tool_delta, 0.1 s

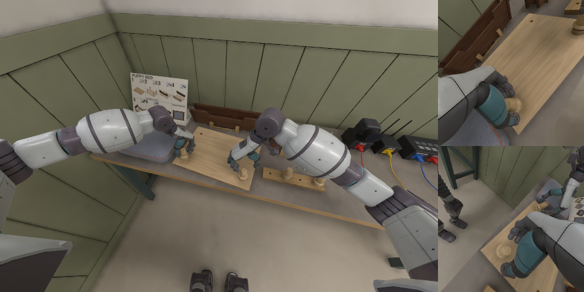R 124 572 360, 29 96 -2, -95 29 7, 65, tips 22 15 153, 33 100 155, 9 100 154. L -191 630 486, -19 95 -24, -62 -31 -72, 46, tips 22 -25 153, 34 -91 155, 9 -92 155. Base. Head 5 50. Camera 1525, 0 77 64, 100 0 0

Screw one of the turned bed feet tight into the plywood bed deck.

R500500500500500500501t500501500i500500500m500500500 L499500499501513454499t500500500i500500500m500501500 B500500500 E500500
